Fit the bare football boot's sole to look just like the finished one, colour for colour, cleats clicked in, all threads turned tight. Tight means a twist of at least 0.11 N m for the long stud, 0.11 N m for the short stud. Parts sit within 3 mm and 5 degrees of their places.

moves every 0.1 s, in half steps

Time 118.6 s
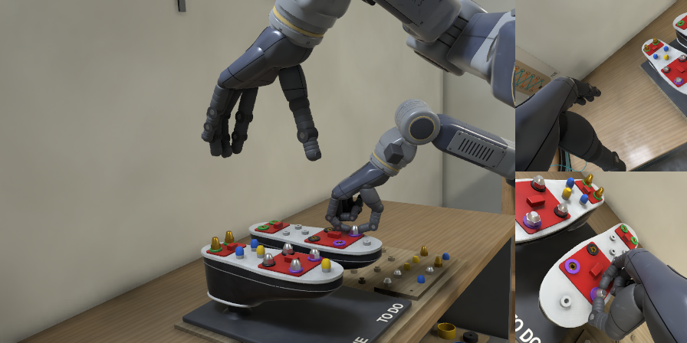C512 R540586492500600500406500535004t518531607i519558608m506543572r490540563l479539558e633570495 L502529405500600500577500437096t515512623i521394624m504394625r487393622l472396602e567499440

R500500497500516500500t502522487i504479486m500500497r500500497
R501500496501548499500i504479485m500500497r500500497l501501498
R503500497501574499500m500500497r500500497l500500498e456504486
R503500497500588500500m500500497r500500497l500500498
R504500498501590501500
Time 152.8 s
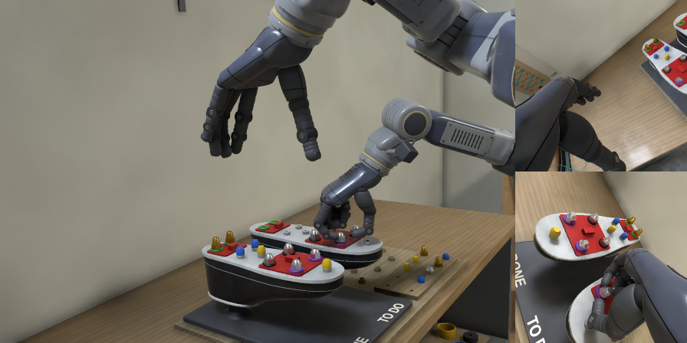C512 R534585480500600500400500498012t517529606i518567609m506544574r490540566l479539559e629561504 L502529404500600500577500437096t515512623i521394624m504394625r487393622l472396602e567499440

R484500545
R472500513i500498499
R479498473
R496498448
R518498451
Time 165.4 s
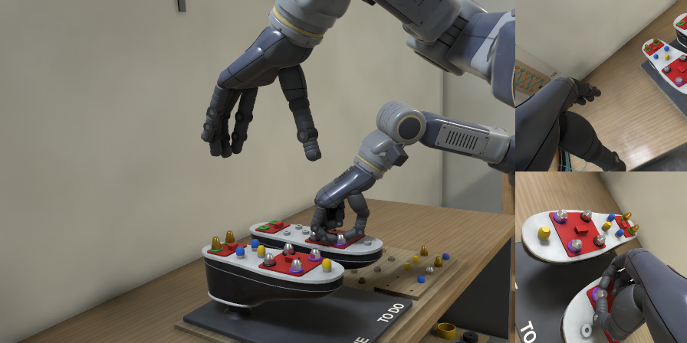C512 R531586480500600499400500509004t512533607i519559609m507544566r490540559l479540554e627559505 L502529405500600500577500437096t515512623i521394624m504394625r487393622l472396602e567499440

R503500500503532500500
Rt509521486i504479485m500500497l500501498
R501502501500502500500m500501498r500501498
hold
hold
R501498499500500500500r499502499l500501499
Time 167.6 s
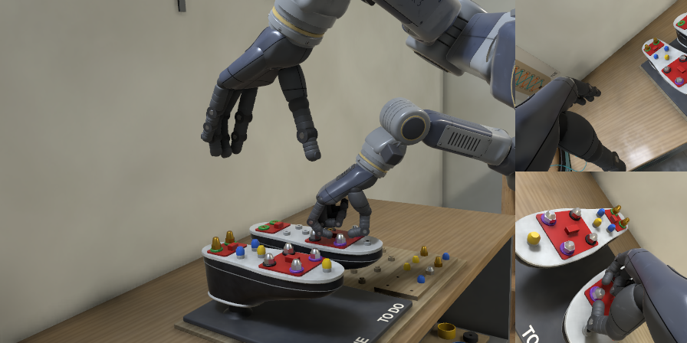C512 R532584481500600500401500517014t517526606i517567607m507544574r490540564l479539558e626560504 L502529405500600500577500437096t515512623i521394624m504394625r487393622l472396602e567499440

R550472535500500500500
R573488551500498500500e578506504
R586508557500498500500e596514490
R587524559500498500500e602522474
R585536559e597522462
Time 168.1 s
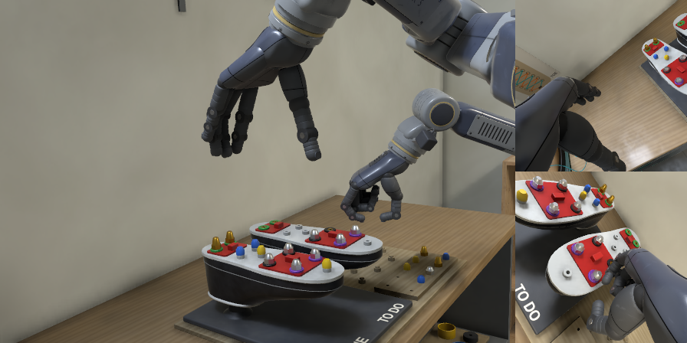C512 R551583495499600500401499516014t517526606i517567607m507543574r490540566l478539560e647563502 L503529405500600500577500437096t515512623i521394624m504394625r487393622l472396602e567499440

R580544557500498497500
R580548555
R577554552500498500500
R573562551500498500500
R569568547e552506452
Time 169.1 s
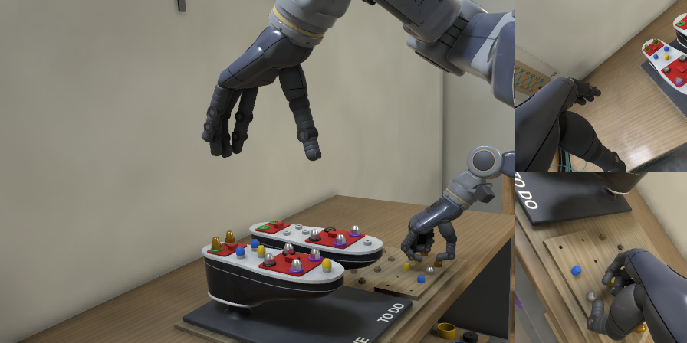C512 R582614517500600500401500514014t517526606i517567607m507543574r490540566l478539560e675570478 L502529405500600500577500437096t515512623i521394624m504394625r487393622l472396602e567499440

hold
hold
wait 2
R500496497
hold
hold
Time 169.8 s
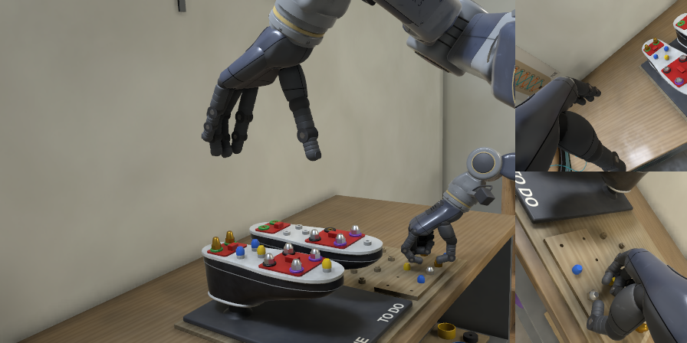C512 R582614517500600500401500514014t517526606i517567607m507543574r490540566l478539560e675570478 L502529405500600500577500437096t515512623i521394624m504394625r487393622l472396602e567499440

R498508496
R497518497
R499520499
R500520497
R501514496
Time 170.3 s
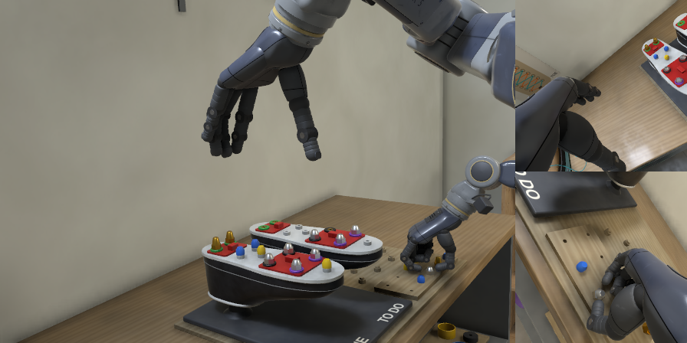C512 R582619517500600500401500514014t517526606i517567607m507543574r490540566l478539560e674571477 L502529405500600500577500437096t515512623i521394624m504394625r487393622l472396602e567499440

R500508497
hold
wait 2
Rt500505500i500495500
hold
hold
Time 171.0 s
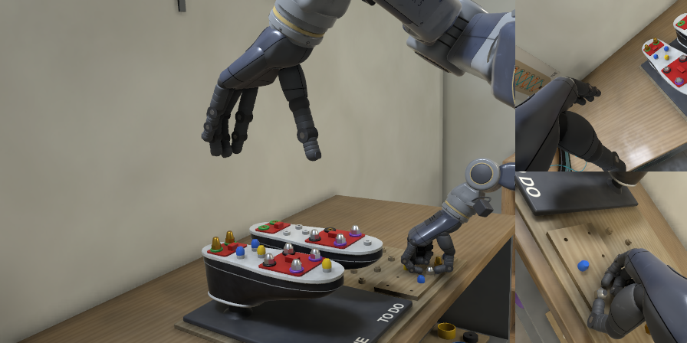C512 R582620517500600500401500514009t517530606i518564608m507543574r490540566l478539560e674572477 L502529405500600500577500437096t515512623i521394624m504394625r487393622l472396602e567499440

Ri500495500
Rt500501500
Rt500496500i501495500
Rt500498500i500499500
Rt500503499i500498499m500500499l500500499
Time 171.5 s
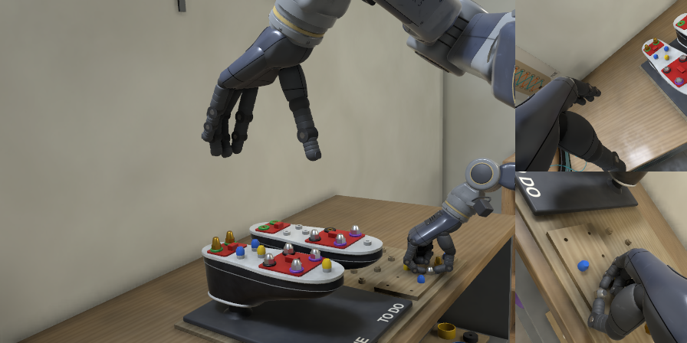C512 R582620517500600500401500514007t517529606i518559608m507543574r490540566l478539560e674572477 L502529405500600500577500437096t515512623i521394624m504394625r487393622l472396602e567499440

Rt501508498i501496497m500500497r500500497l501500497
Rt501509497i501493496
R501486499m500500497r500500497
R500464497t501507497i502492496m500500497r500500497l501500498
R484444491500490500500m500500497l501500498
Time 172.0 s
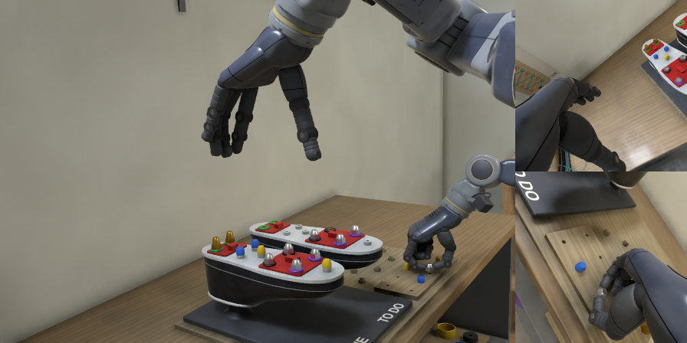C512 R582616517500600500401500514004t518532606i518559608m507544570r490540562l479539556e674571478 L502529405500600500577500437096t515512623i521394624m504394625r487393622l472396602e567499440

R458428483500476500500t500507497m500500497r500500497l500500498
R434424477500464500500m500500497r500500497l500500498
R418426471500460500500e439454599
R411432467500458500500m500500497r500501497l500501498e425450594
R407436466500458500500e412450582
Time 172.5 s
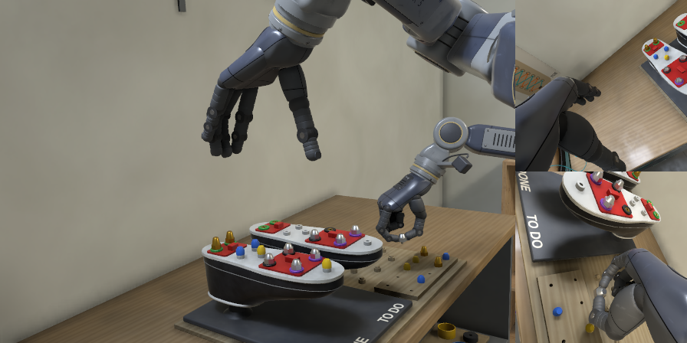C512 R564597511501600500402501482004t518533606i519559608m507544566r490540558l479540553e662561500 L502529405500600500577500437096t515512623i521394624m504394625r487393622l472396602e567499440

R404440463499460501500e400452568
R404444463499460501500m500501498r500501499l500501499e391452554
R405450464500460500500e387452540
R405458464501460501500e385454525
R418474468500468503500r499502499l500501499e401464510
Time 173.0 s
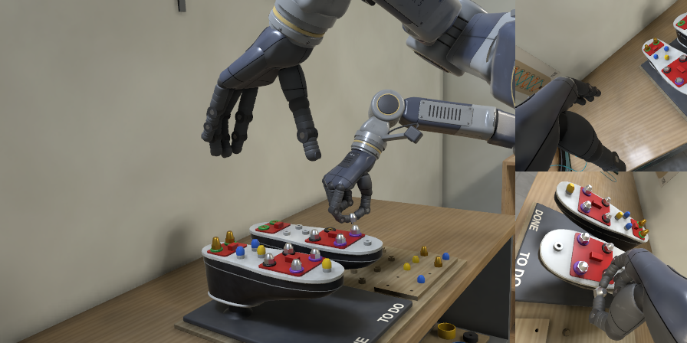C512 R537583503501600500416501446004t518533606i519559608m507545563r490542556l478541552e632547514 L502529405500600500577500437096t515512623i521394624m504394625r487393622l472396602e567499440

R442494477499480501500
R467504486500490500500
hold
hold
hold
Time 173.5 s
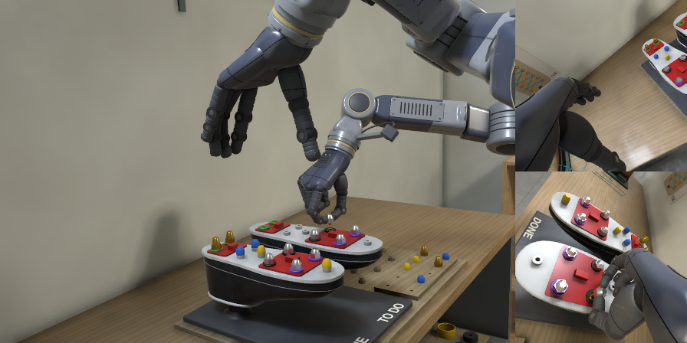C512 R529583500501600500422500438004t518533606i519559608m507545563r490543556l478542551e622544513 L502529405500600500577500437096t515512623i521394624m504394625r487393622l472396602e567499440

hold
hold
hold
R501500499
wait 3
R500504497
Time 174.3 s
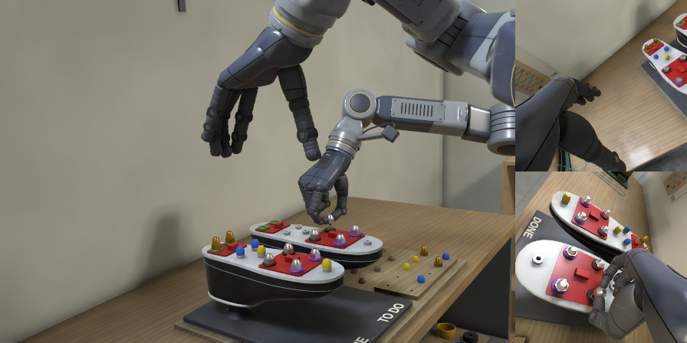C512 R529583500500600500422500438004t518533606i519559608m507545563r490543556l478542551e622545513 L502529405500600500577500437096t515512623i521394624m504394625r487393622l472396602e567499440

R499510499
R500512500
R500508500
R501506499
R500504497501504501500
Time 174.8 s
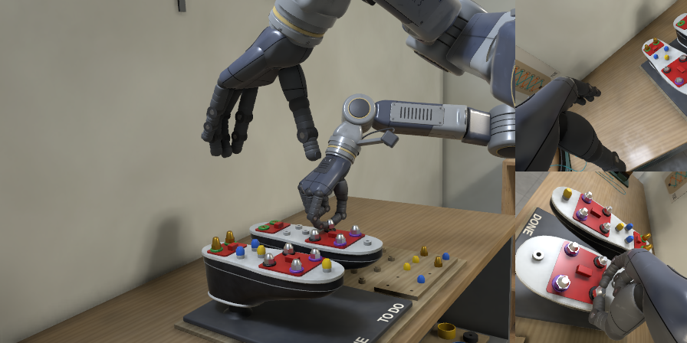C512 R529586500500600500421500438004t518533606i519559608m507545563r490543556l478542551e622546513 L502529405500600500577500437096t515512623i521394624m504394625r487393622l472396602e567499440

R501502499501526501500
R501500499500548500500
R503502500500564500500
R503502500500572500500e530510500
R504500498500568500500
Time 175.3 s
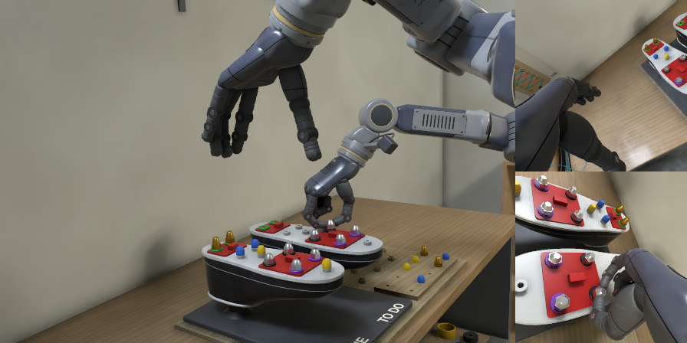C512 R529586501500600500401500485004t518533606i519559608m507545563r490543556l478542551e629549512 L503529405500600500577500437096t515512623i521394624m504394625r487393622l472396602e567499440

R503500497500558500500
R501500499500536500500
R500500497
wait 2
Rt500503498i500496498
Rt499500500i500499500
Rt500498500i500502500
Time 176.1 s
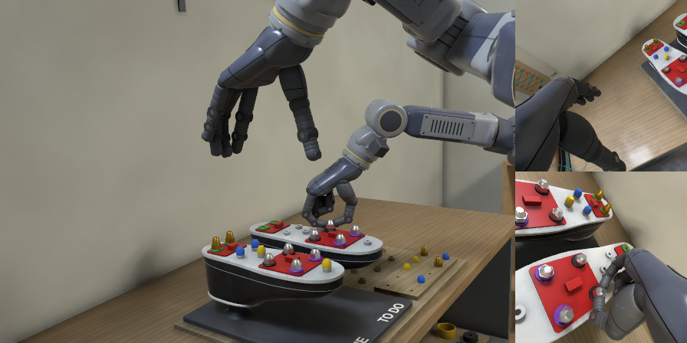C512 R529586501500600500400500506005t517532607i519559608m507545563r490543556l478542551e631551512 L503529405500600500577500437096t515512623i521394624m504394625r487393622l472396602e567499440

Rt500497500i500503500
Rt500496501i500504500
Rt500497500
hold
Rt500500499i499502500m500499504r500498504l501498503
R503496497500494500500t500501500m500498507r500499504l500499503
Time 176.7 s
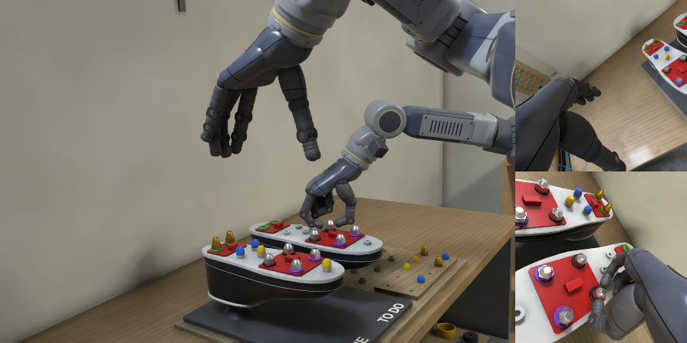C512 R529586501500600500400500506011t518528607i519564608m507544563r490543556l478542551e630551512 L502529405500600500577500437096t515512623i521394624m504394625r487393622l472396602e567499440

R503492494500484500500t500501500m500498507r500498507l501498506
R504490487501484501500m500500506r500500504l500499503
R507494474m499501505r500500503
R512498473500496500500r500500502l500500502
R514498485r500500502e507498501
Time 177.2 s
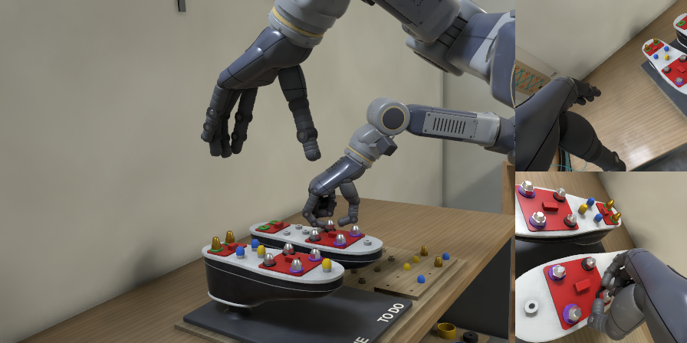C512 R530585497500600500400500496011t518529607i518565608m506543573r490541563l478540557e631551512 L502529405500600500577500437096t515512623i521394624m504394625r487393622l472396602e567499440

R512500511m500500501r500500502e510494504
R505500542l501500501e509492505
R491500546r500499501l501500501e493490505
R476500532i499497499
R473498488r500499501
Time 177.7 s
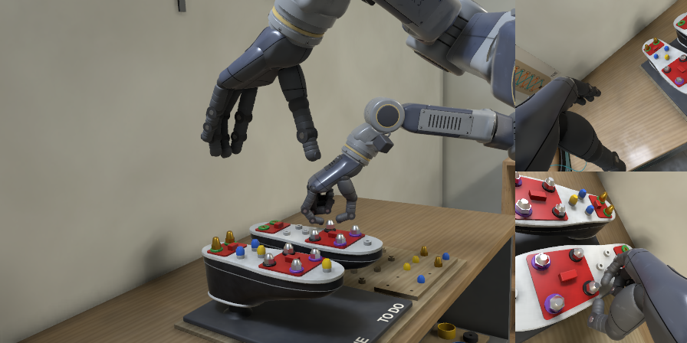C512 R529585504500600500400500496011t518529607i518565608m506543574r490540565l479540559e631548513 L502529405500600500577500437096t515512623i521394624m504394625r487393622l472396602e567499440

R485498454
R508498447
R527500459
R527500503
R513500542e517492508
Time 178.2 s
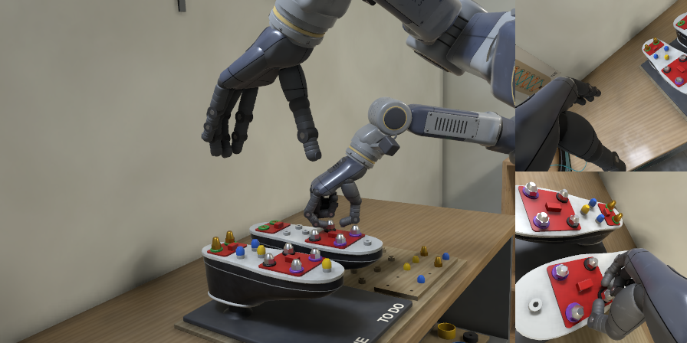C512 R531585497500600500400500496010t517529607i517565608m506543574r490540566l479540559e632551512 L502529404500600500577500437096t515512623i521394624m504394625r487393622l472396602e567499440

R504500549
R504500534
hold
hold
hold
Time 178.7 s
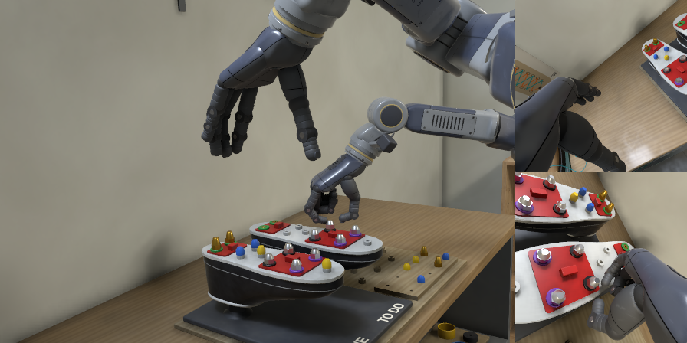C512 R532585504500600500400500496010t517529607i517565608m506543574r490540566l479540559e633549513 L502529405500600500577500437096t515512623i521394624m504394625r487393622l472396602e567499440

hold
hold
R500498497
R500498497
hold
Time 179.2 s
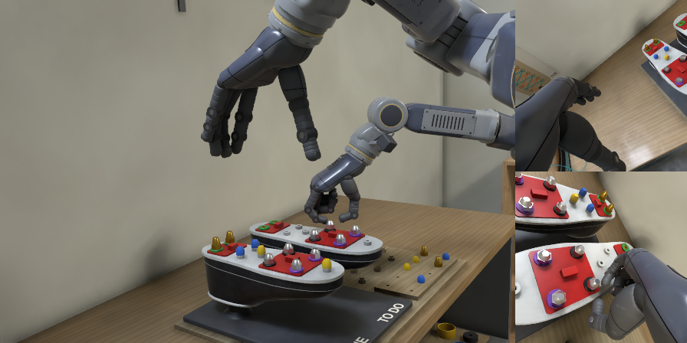C512 R532585504500600500400500496010t517529607i517565608m506543574r490540566l479540559e633549513 L502529405500600500577500437096t515512623i521394624m504394625r487393622l472396602e567499440

hold
R483498495
R467498492
R476498467
R496500448
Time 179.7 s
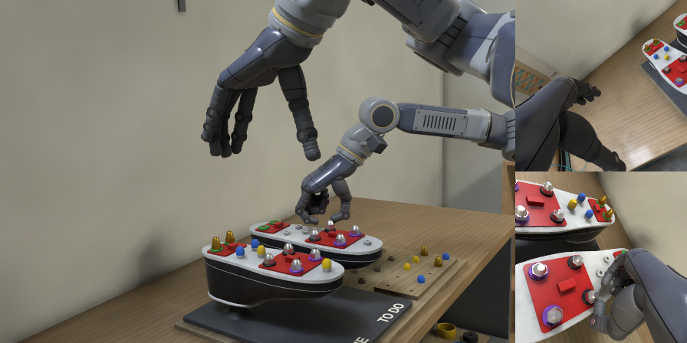C512 R527585501500600501400500497012t513527607i517565608m506543574r490540566l479540559e629548513 L502529405500600500577500437096t515512623i521394624m504394625r487393622l472396602e567499440

R518500451
R530500476t505502499
R524500522t501501499e524498503
R505500548e510488507
R483500542i500499500
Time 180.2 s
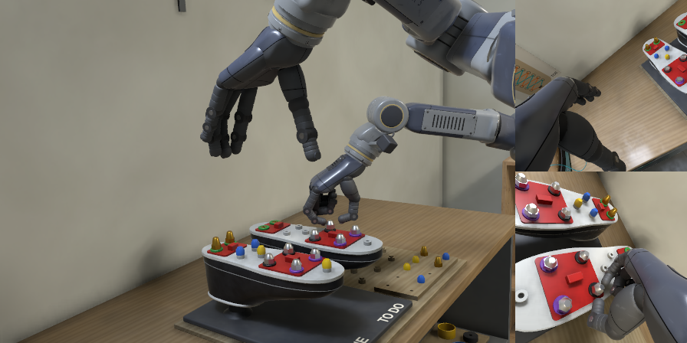C512 R531585503500600500400500496010t518529606i517565608m506543574r490540566l479540559e633549513 L502529404500600500577500437096t515512623i521394624m504394625r487393622l472396602e567499440

R471500511
R479498470
R498498446
R518500448
R527500473t505501500
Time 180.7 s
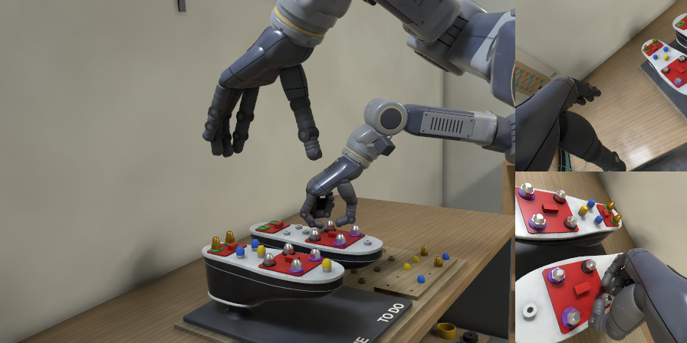C512 R530585496500600500400500496010t517529606i517565608m506543574r490540566l479540559e630550512 L503529405500600500577500437096t515512623i521394624m504394625r487393622l472396602e567499440

R522498523
R506500549t501500500e509488508
R483500542t499500500
R471500511t499500500i500499499
R479498470
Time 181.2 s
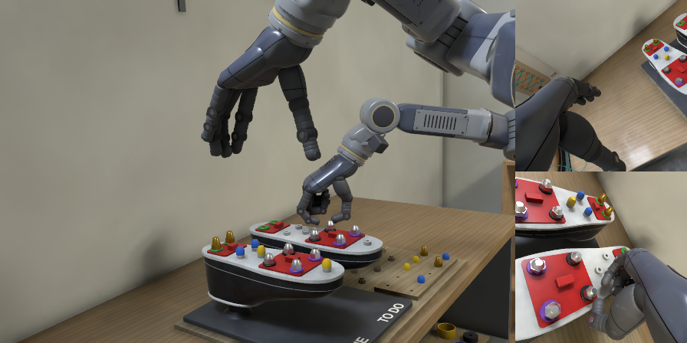C512 R527585503500600500400500496010t517529607i518565608m506543574r490540566l479540559e630548513 L502529405500600500577500437096t515512623i521394624m504394625r487393622l472396602e567499440

R496498445
R519498450
R530500473t506502499
R522500523t502501499
R504500549e509488508
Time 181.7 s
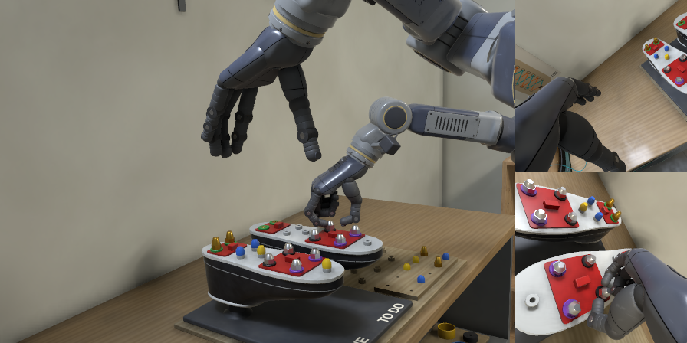C512 R531585499500600500400500496011t518529606i518567608m506543574r490540566l479540559e633550512 L502529404500600500577500437096t515512623i521394624m504394625r487393622l472396602e567499440

R483500542
R471500511t499500500
R479498470
R496498445
R519498450
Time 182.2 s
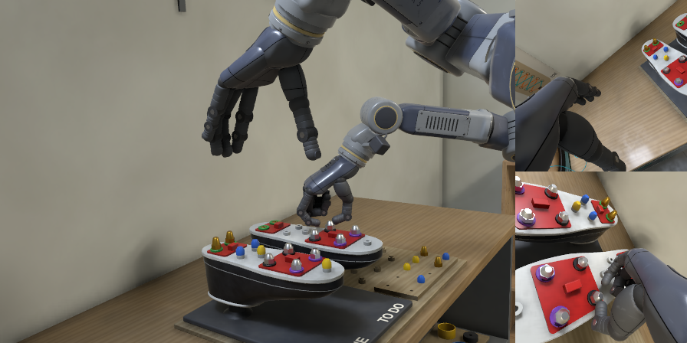C512 R528585498500600500400500496011t514528607i518566608m506543574r490540566l479540559e629548513 L503529406500600500577500436096t515512623i521394624m504394625r487393622l472396602e567499440

R529500472t506501499
R521500522
R505500548t501500500e510488507
R485500540
R471500511
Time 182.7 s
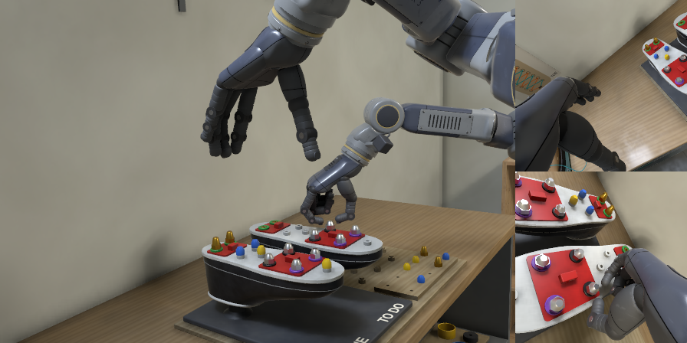C512 R529585503500600500400500496011t518529606i518566608m506543574r490540566l479540559e632548513 L502529405500600500577500437096t515512623i521394624m504394625r487393622l472396602e567499440

R479498470
R496496445
R518498448t502501500
R527500476t504502499
R522500523
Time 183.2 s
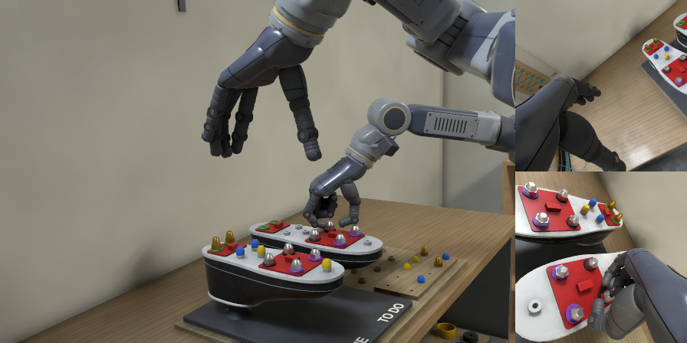C512 R531585497500600500400500496010t518529606i518566608m506543574r490540566l479540559e631550512 L502529404500600500577500437096t515512623i521394624m504394625r487393622l472396602e567499440

R506500549t500500499e510488507
R485500540t499500500
R471500511
R479498470
R496496445
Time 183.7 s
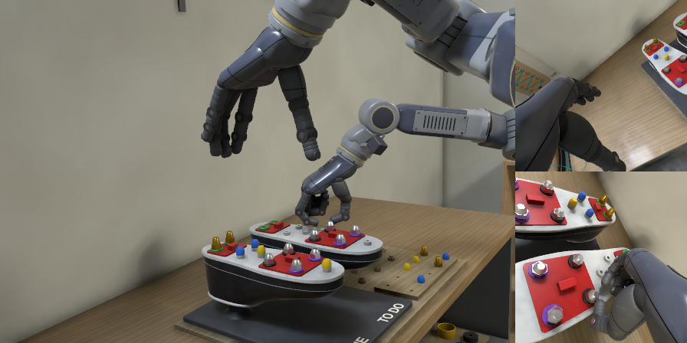C512 R527585501500600501400500497011t513528607i518566608m506543574r490540566l479540559e629548513 L502529405500600499577500437096t515512623i521394624m504394625r487393622l472396602e567499440

R519498450
R529500475t506501499
R522498523t502501499
R505500548e509488508
R483500542
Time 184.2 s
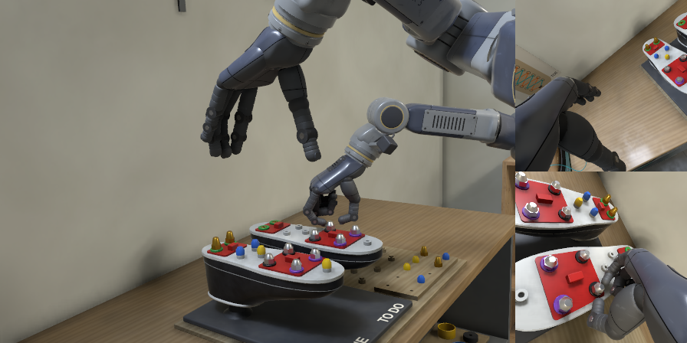C512 R531585503500600500400500496010t518529606i517566608m506543574r490540566l479540559e633549513 L502529404500600500577500437096t515512623i521394624m504394625r487393622l472396602e567499440

R471500511
R479498470
R496498445
R518498448t502500500
R529500472t505501500
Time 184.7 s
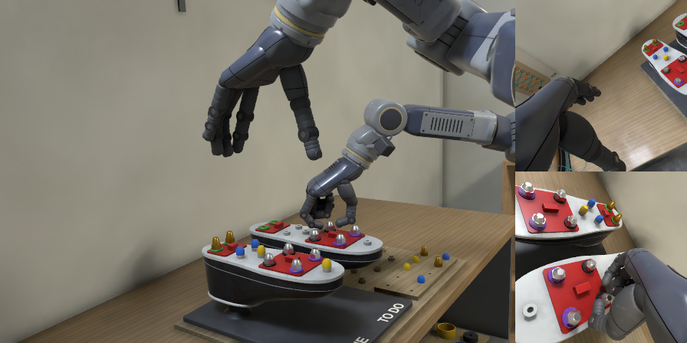C512 R530585496500600500400500496011t517528606i518566608m506543574r490540566l479540559e630549512 L503529405500600500577500437096t515512623i521394624m504394625r487393622l472396602e567499440

R522498523
R505500551t500501500
R483500542e485484508
R471500508t499500500
R479498470
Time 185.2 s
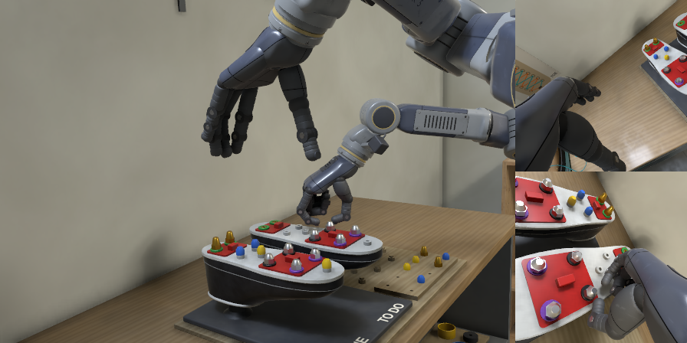C512 R527586503500600500400500496011t517529607i518566608m506543574r490540566l479540559e630547513 L502529405500600500577500437096t515512623i521394624m504394625r487393622l472396602e567499440

R496496445
R519498450
R530500476t505502499
R522500523
R504500549
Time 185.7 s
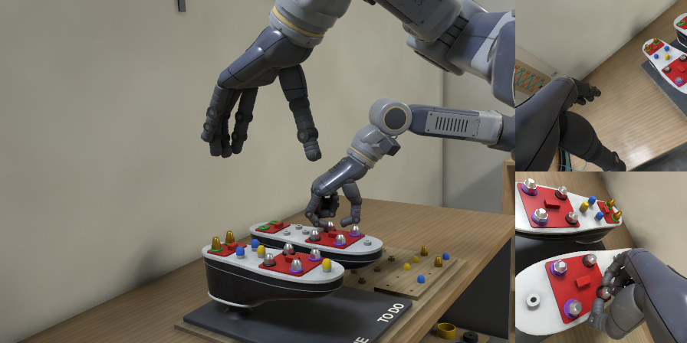C512 R531585498500600499400500495011t518529607i518566608m506543574r490540566l479540559e633549512 L502529404500600500577500437096t515512623i521394624m504394625r487393622l472396602e567499440

R482500543e485484508
R471500520t499500500
R480498471
R496496445
R509496454
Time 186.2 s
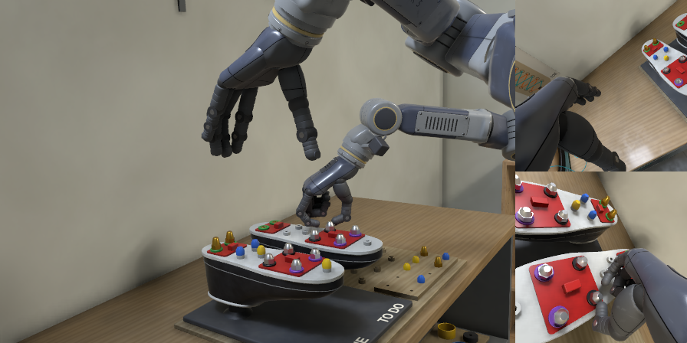C512 R528585500500600500400500497012t511527608i518565608m506543574r490540566l479540559e629548513 L503529406500600499577500436096t515512623i521394624m504394625r487393622l472396602e567499440

R513498474t507502499
R509500502t505502498
R504500517t501500499
R501500514
hold
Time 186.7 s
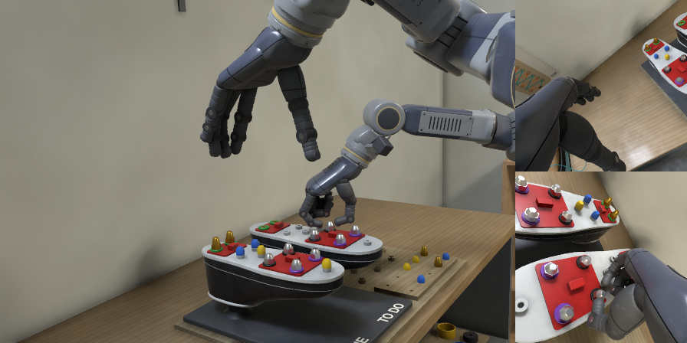C512 R529586500500600500400500496011t518529606i518565608m506543574r490540566l479540559e631549513 L502529405500600500577500437096t515512623i521394624m504394625r487393622l472396602e567499440

hold
hold
hold
hold
R500500497500470500500
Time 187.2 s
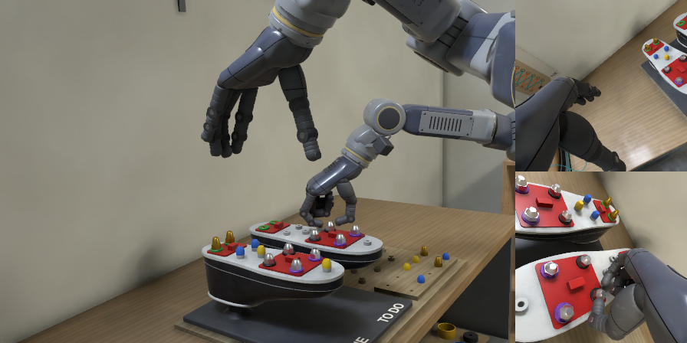C512 R529585500500600500400500493011t518529606i518565608m506543574r490540566l479540559e631549513 L502529405500600500577500437096t515512623i521394624m504394625r487393622l472396602e567499440

R500502497500438500500
R500500497500426500500
R498500496500426500500
R500500494500426500500e450478501
R500500494500430500500
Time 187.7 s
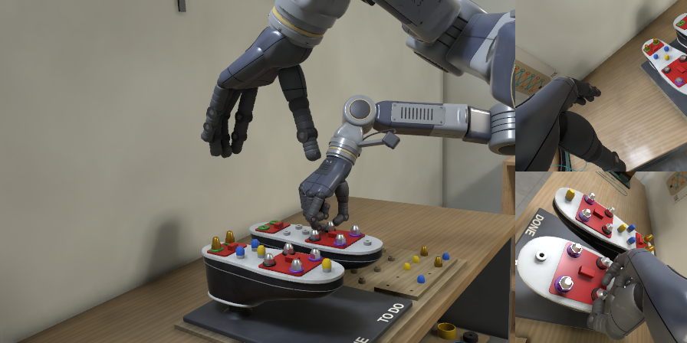C512 R529586499500600500427500432011t518529606i518565608m506543574r490540566l479540559e623545514 L502529405500600500577500437096t515512623i521394624m504394625r487393622l472396602e567499440

R500498497500456500500
hold
hold
hold
hold
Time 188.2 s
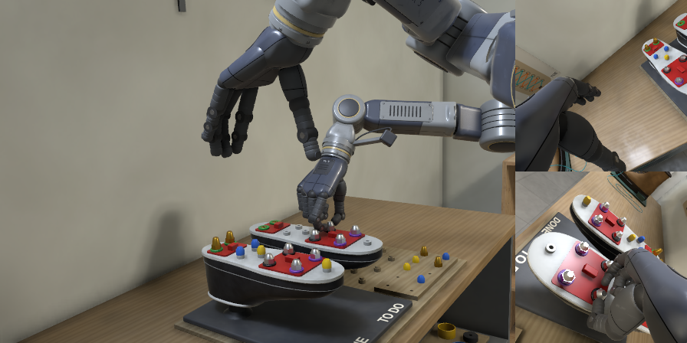C512 R529586499500600500436500423011t518529606i518565608m506543574r490540566l479540559e618543513 L502529405500600500577500437096t515512623i521394624m504394625r487393622l472396602e567499440

hold
R501500499
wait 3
Rt500504500i501495500
hold
Ri500495500
Rt500498500i500495500
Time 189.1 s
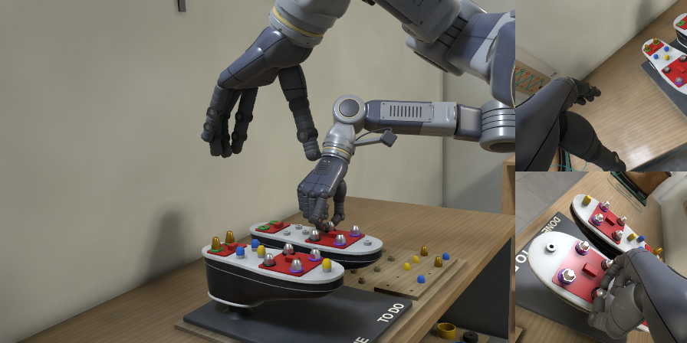C512 R529586500500600500436500423006t518531606i518560608m506543574r490540566l479540559e618543513 L502529405500600500577500437096t515512623i521394624m504394625r487393622l472396602e567499440

Ri500495500
Rt500498500i500499500
Rt500508497i501494496m500500499r500500499
Rt502516493i503487491m500500497r500500497l500500498
Rt502521489i504482487
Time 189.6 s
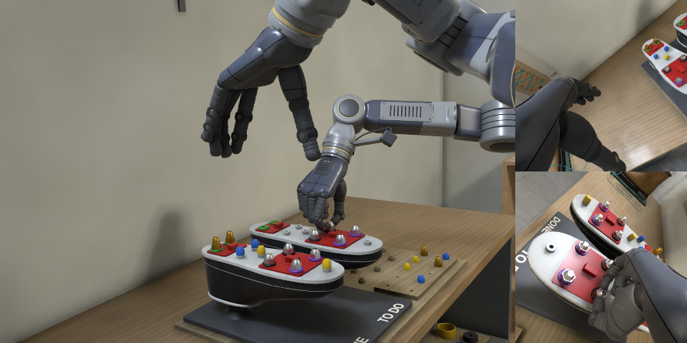C512 R529586500500600500436500423004t518532606i518559608m506543572r490540564l479540558e618543513 L502529405500600500577500437096t515512623i521394624m504394625r487393622l472396602e567499440

Rm500500497r500500497l501500497
R501500499500516500500t503521488i505480486m500500497r500500497
R501500499500546500500t502521488i504479486m500500497l501501498
R503502500501572501500m500500497r500500497l500500498e553516505
R501502501501584501500
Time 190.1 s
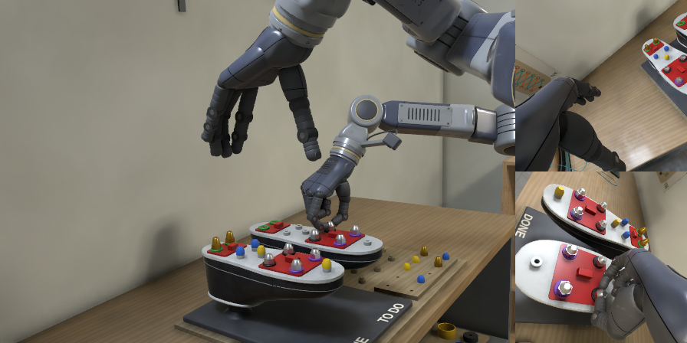C512 R529586500500600500412500453003t515533607i519559608m506543568r490540560l479540554e625545514 L502529405500600500577500437096t515512623i521394624m504394625r487393622l472396602e567499440

R501502501500586500500t505520487m500500497r500501497l500500498
R503502503500582500500
R503502503500564503500i504479485m500500497r500501498l500501498
R501502501501534501500
Rt508520487m500501498r500501498
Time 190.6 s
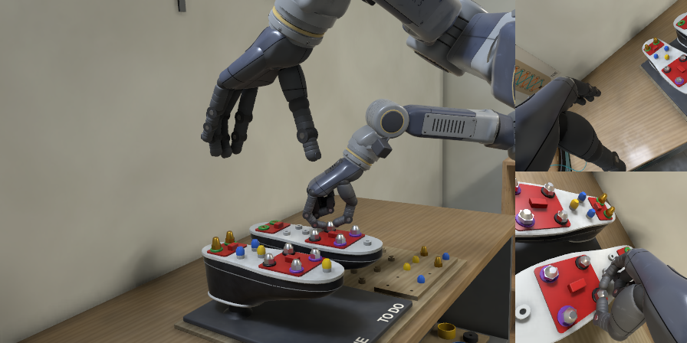C512 R529586499499600500400499504003t512533607i519559609m506543564r490541557l478541552e631548513 L502529404500600500577500437096t515512623i521394624m504394625r487393622l472396602e567499440

hold
Ri504479485m500501499r500501499l500501499
R501500499500500500500
Rt509521486r499502499
hold
hold
